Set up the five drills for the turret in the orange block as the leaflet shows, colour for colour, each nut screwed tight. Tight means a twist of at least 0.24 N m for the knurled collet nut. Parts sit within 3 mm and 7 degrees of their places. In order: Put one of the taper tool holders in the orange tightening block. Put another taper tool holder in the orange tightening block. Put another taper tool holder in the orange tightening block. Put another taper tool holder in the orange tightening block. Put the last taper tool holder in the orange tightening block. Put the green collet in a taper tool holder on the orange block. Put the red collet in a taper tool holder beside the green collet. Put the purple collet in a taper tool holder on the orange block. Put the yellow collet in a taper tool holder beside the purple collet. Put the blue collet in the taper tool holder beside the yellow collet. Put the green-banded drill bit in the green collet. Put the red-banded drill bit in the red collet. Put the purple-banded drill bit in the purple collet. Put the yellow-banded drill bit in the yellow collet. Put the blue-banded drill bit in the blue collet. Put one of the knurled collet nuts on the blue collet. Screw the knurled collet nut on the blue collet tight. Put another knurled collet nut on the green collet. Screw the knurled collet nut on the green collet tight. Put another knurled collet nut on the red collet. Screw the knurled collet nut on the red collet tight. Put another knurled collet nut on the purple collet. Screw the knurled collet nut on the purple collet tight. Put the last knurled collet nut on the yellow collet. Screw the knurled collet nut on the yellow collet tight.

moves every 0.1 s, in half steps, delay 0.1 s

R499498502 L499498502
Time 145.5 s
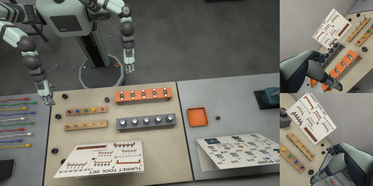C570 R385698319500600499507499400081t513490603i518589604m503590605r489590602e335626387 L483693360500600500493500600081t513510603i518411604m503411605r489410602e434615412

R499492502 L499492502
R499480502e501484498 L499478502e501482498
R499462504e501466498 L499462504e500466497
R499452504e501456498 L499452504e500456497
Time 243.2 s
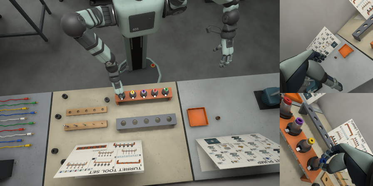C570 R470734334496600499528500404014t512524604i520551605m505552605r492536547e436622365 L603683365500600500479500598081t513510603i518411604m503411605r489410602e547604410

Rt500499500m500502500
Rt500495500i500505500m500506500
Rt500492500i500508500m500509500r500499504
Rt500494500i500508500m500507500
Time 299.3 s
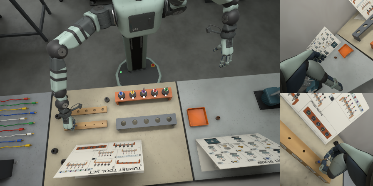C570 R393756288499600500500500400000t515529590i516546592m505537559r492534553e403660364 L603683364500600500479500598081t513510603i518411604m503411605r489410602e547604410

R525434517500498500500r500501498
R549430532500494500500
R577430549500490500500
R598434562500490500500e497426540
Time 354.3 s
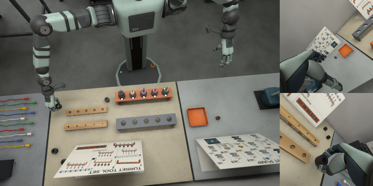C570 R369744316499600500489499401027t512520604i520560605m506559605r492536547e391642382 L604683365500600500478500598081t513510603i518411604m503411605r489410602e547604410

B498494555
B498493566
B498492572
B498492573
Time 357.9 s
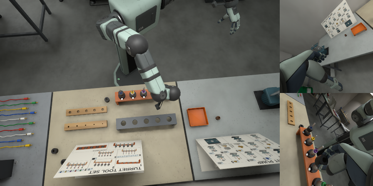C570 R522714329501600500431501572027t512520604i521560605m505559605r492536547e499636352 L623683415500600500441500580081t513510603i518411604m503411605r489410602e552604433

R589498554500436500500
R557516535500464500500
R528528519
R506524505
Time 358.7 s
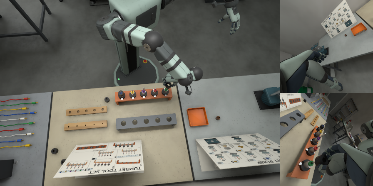C570 R543717340501600500405500531027t512520604i521560605m505559605r492536547e513644362 L623683415500600500441500580081t513510603i518411604m503411605r489410602e553604433

hold
hold
hold
R494500500
R492500501
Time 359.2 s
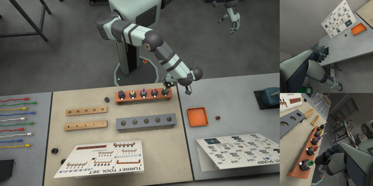C570 R543716340501600500405501531027t512520604i521560605m505559605r492536547e513644362 L623683415500600499441500580081t513510603i518411604m503411605r489410602e553604433

hold
hold
R496502502
R496514502500500503500
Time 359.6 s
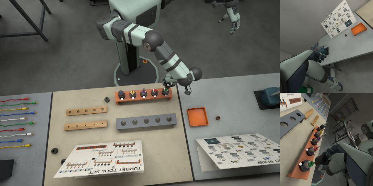C570 R542717340501600500405501531027t512520604i521560605m505559605r492536547e513644362 L623683415500600499441500580081t513510603i518411604m503411605r489410602e553604433

R496526502499500504500
R497536503
R497540503
R496542502
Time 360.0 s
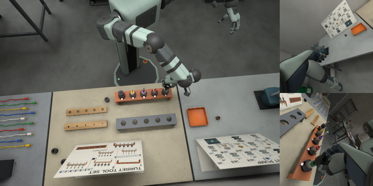C570 R542723341499600500405499531027t512520604i521560605m505559605r492536547e515647362 L623683415500600499441500580081t513510603i518411604m503411605r489410602e553604433

R496540502
R496538502t500513497
R496532502
R496522502500500497500
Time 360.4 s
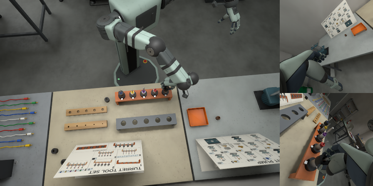C570 R542731341499600500405499531027t512520604i521560605m505559605r492536547e517654362 L623683415500600499441500580081t513510603i518411604m503411605r489410602e553604433

R496512502500504497500
R496504502500520497500
R496500502498542499500
R497500500498572499500
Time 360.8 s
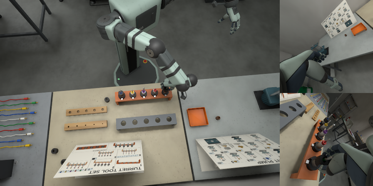C570 R542734341500600500408500540027t511520604i521559605m505559605r492536547e517656362 L623683415500600499441500580081t513510603i518411604m503411605r489410602e553604433

R497500500501596498500
R496500499501610498500t503513497i498493498
R496500499500612500500
R497500500498610499500
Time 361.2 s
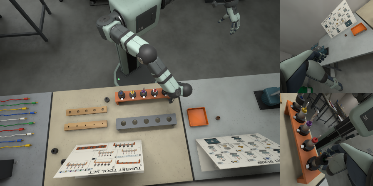C570 R542734340500600500455500589027t510520604i520559605m505559605r492536547e507653351 L623683415500600499441500580081t513510603i518411604m503411605r489410602e553604433

R497498500498610499500
R497498500500610500500
R497500500500612500500
R496500502498612499500
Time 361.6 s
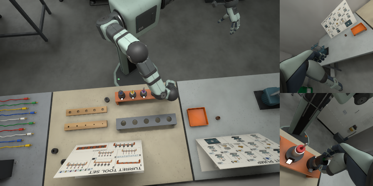C570 R542734340500600499533501594027t511520604i520559605m505559605r492536547e496642347 L623683415500600499441500580081t513510603i518411604m503411605r489410602e553604433

R496498502498610499500
R496498502498612499500e457452507
R497500500498612499500
R496500502498612499500
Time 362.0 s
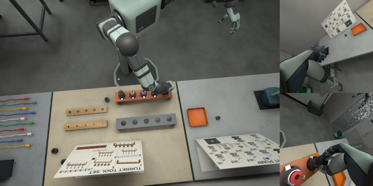C570 R541734339500600499591500542027t511520604i520559605m505559605r492536547e487630348 L623683415500600499441500580081t513510603i518411604m503411605r489410602e553604433

R496500502500610500500
R496500502500608500500
R496500502499604502500e549478551
R497500503499600502500e548492539
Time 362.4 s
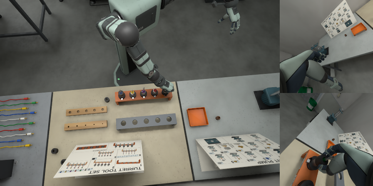C570 R541734339500600500594499465027t512520604i520560605m505559605r492536547e487623354 L623683415500600500441500580081t513510603i518411604m503411605r489410602e553604433

R497500503497598500500e544512523
R497500503498600499500
R499500502500600500500e577524552
R499500502499604502500
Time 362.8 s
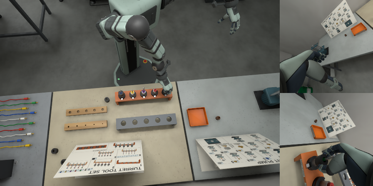C570 R541734340501600500549499413027t512520604i520560605m505559605r492536547e497623362 L623683415500600500441500580081t513510603i518411604m503411605r489410602e553604433

R499500502499608502500e559548520
R499500502498612499500
R497500500498614499500
R497498500500600500500
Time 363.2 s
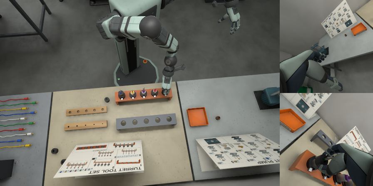C570 R541734340501600499474500403027t512520604i520560605m505559605r492536547e510631368 L623683415500600499441500580081t513510603i518411604m503411605r489410602e553604433

R497498503500566500500
R496500502500534500500
R496500502500522500500
R497500500500520500500
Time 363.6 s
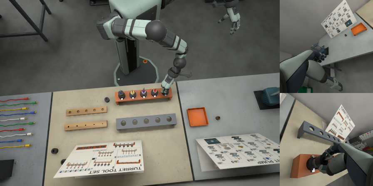C570 R541734340500600499436500423027t512520604i520559605m505558605r492536547e515638370 L623683415500600499441500580081t513510603i518411604m503411605r489410602e552604433

R497500500500520500500
R497498500500516500500
R497498500500510500500
hold
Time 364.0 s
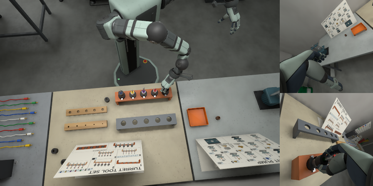C570 R541734340500600500427500432027t512520604i520559605m505558605r492536547e517640370 L623683415500600499441500580081t513510603i518411604m503411605r489410602e553604433

hold
R497500500500504500500t501508498i499496499m500497499
R498500499500508500500t500501500i500499500m500499500
R498500499500502500500t500499500i500501500m500501500
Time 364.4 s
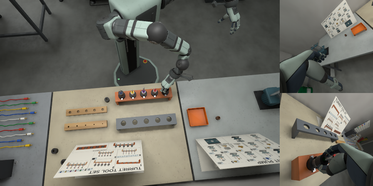C570 R541734340500600499425500434027t512519604i520560605m505559605r492536547e517641370 L623683415500600499441500580081t513510603i518411604m503411605r489410602e553604433

R498500499500494500500
R498500499500488500500t501500500i500501500m500501500
R497500500498482499500t501499500i500501500m500501500
R497500500498466499500t501497500i500503500m500503500
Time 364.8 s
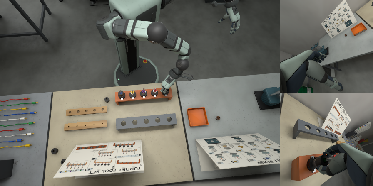C570 R542734340500600499428499431031t511517604i520561605m505560605r492536547e517641371 L623683415500600499441500580081t513510603i518411604m503411605r489410602e553604433

R497498500500446500500
R496498502502420501500i500501500e469464481
R496498502501402498500m500502500r500499504
R496498502501392498500
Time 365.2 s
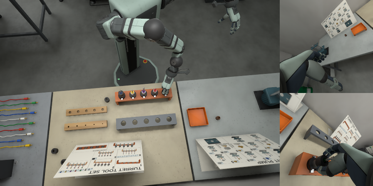C570 R542734340499600499466499406036t512515604i520563605m505563605r492536547e514635369 L623683415500600499441500580081t513510603i518411604m503411605r489410602e553604433

R496498502500392500500i500501500r500499505
R497498503500396500500r500499505
R499500502501398498500
R497500500501400498500e419480447
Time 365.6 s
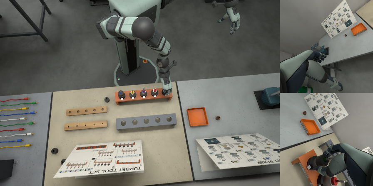C570 R542734340500600499540499408037t512515604i520564605m505564605r492534554e503627363 L623683415500600499441500580081t513510603i518411604m503411605r489410602e553604433

R496500499501404498500e437478471
R496496499500406500500e456486483
R498496499500402500500e452504466
R500498500501398498500
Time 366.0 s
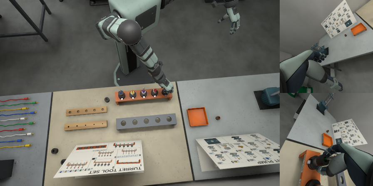C570 R541734340499600499589500455037t512515604i520564605m505564605r492534555e490622356 L622683415500600499441500580081t513510603i518411604m503411605r489410602e553604433

R498500499501394498500
R497500497501392498500
R497498497500388500500
R498498499502390501500
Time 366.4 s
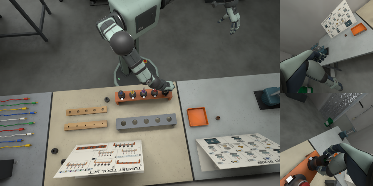C570 R541734340500600499596500528037t512515604i520564605m505564605r492534555e482627348 L622683415500600500441500580081t513510603i518411604m503411605r489410602e553604433

R499498502502388501500
R499500502500392500500
R497500500500390500500
R497500500502390501500
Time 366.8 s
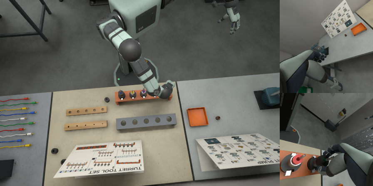C570 R541734340501600499547501588037t512515604i520564605m505564605r492534555e489636345 L623683415500600499441500580081t513510603i518411604m503411605r489410602e553604433

R499500502502392501500
R499500502500390500500
R497498503499392502500
R497498503499392502500
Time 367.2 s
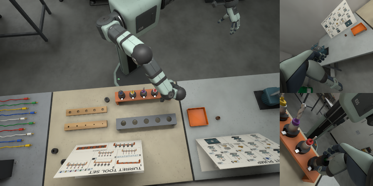C570 R541734339501600500470501595037t512515604i520564605m505564605r492534555e501648348 L623683415500600500441500580081t513510603i518411604m503411605r489410602e553604433

R499498502500390500500
R499500502500398500500
R497500503499416502500
R497498503499442502500
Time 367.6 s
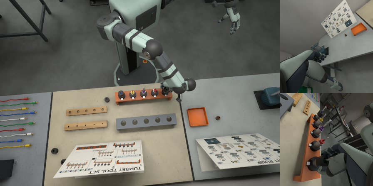C570 R542734340501600500413501548037t512515604i520564605m505564605r492534555e514654358 L623683415500600499441500580081t513510603i518411604m503411605r489410602e552604433

R496498502500470500500
hold
hold
hold
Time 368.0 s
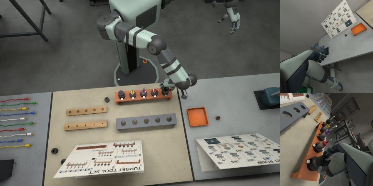C570 R542734340501600500405501530037t512515604i520564605m505564605r492534555e519655365 L623683415500600499441500580081t513510603i518411604m503411605r489410602e553604433

R496500502500502500500t501503500i500498500m501497500
R497500503500504500500t501505500i500496500m501495500
R497498503500508500500i500496500m500495500
R496498502500512500500t500501500i500496500m500495500
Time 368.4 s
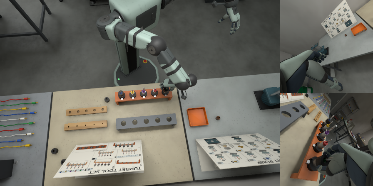C570 R542734340500600500405500532031t513517604i520561605m506561605r492534555e518655364 L623683415500600499441500580081t513510603i518411604m503411605r489410602e553604433

R494498500500524500500t500498500i500496500m500499500
R494500500500540500500t500503500i500499500m500498499
R497500500498570499500t501511498i500498499m500496498r500500499
R497500500498594499500t501516497i499495499m499493498r500500497
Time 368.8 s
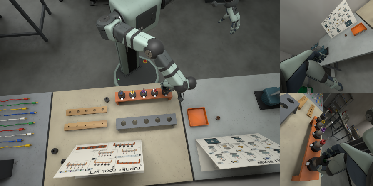C570 R541734340500600500415500553030t512517604i520559605m506560605r492534555e515654360 L623683415500600499441500580081t513510603i518411604m503411605r489410602e553604433

R496498502500608500500t501511498i499496499
R496498502501612498500t501510498i499495499m500492498
R496498502498610499500t502512498i499494499m500491498r500500498
R496498502498610499500t502514497i499493499m500490497r500500498
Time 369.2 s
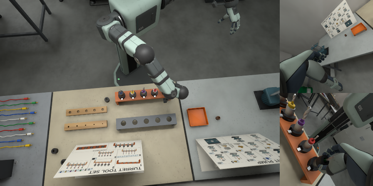C570 R541735340500600500476500597027t512519604i520559605m505560605r492534552e504650349 L623683415500600499441500580081t513510603i518411604m503411605r489410602e553604433

R497498503500612500500t502515496i499492498r500500498
R497498500500610500500t502516496r500500498
R497498500498610499500t502513497i500495499m500491497r500500498
R497498500498610499500t502511497m500492497r500501498
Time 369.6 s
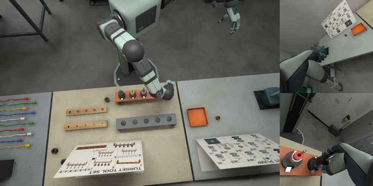C570 R541734340500600499553501585027t512519604i520558605m505560605r492534549e492639346 L623683415500600499441500580081t513510603i518411604m503411605r489410602e553604433

R496498502498610499500t502513497m499491497
R496498502498610499500t502515496i499493498
R496498502499610502500t502516496m499490496r500501499
R499498502499610502500
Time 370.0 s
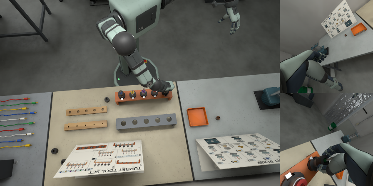C570 R541734340500600499598500522027t512520604i520558605m505560605r492535548e484628348 L623683415500600499441500580081t513510603i518411604m503411605r489410602e553604433

R499500502497608500500t502515496
R497500503497604500500e547480547
R496500502498600499500e543496533
R497500500500598500500e545514518
